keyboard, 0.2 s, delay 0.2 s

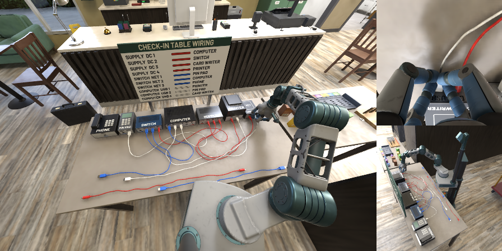R 483 681 557, -3 99 16, -82 -12 56, 14, tips 0 -12 153, 6 0 150, 0 21 160, -18 0 160. Base. Head 16 54. Camera 719, 0 81 59, 100 0 0

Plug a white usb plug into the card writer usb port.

> x7 thumb 0 -8 4 index 13 0 7 middle 0 14 9 ring -13 0 8
